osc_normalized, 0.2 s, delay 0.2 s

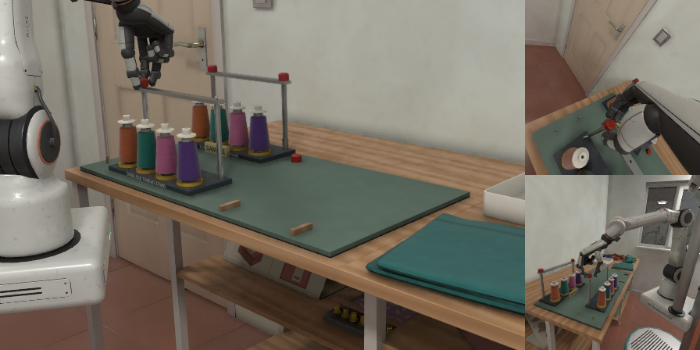R 267 551 223, 0 -2 -100, 49 87 -1, 33, tips 21 39 177, 33 94 178, 9 93 178, -14 57 94, -31 56 84. Base. Camera 281 -1173 466, 15 95 -28, 99 -17 -3

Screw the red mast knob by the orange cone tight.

[0.002, 0.004, -0.001, 0.005, 0.001, 0.298, 0.51, 0.000, 0.000, 0.000, 0.000, 0.000, 0.000, 0.000, 0.000, 0.000, 0.000, 0.000, 0.000, 0.000, 0.000, 0.000, 0.000, 0.000, 0.000]
